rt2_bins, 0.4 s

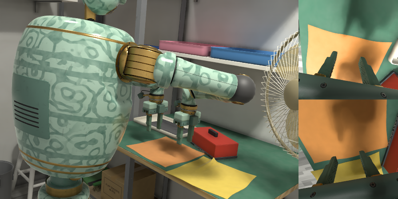R 436 -215 79, 0 2 -100, 97 -23 -1, 50. L 471 -37 80, 0 -1 -100, 97 -23 1, 50. Base. Camera -666 -793 519, 80 56 -22, 59 -81 8

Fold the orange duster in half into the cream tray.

0 128 128 124 128 128 128 139 128 128 124 128 128 128 140 128 128 128
